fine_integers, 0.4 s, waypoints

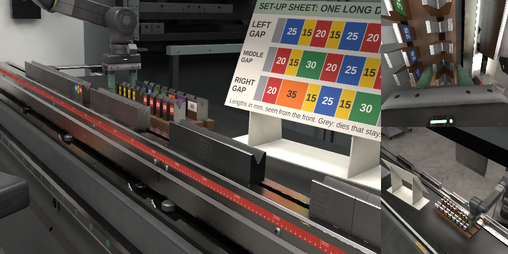R 445 -248 52, 0 0 -100, -90 43 0, 55. Base. Camera -744 -1184 339, 84 48 -25, 50 -86 3
44482,-24847,5157,-16730,26569,-15,5486,0,0,0

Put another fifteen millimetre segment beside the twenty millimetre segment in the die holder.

44431,-24870,4580,-16716,26558,-39,5486,0,0,0
